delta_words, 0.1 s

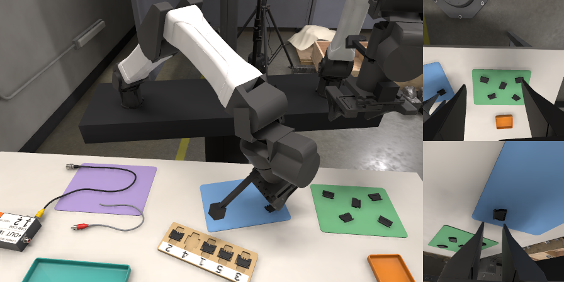R 125 482 380, 47 86 21, -45 2 89, 25. L 288 345 502, 1 100 -3, 100 -1 4, 75. Camera 513, -1 64 77, 100 1 0

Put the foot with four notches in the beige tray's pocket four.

R down 4 away 4 ccw 1 L right 0
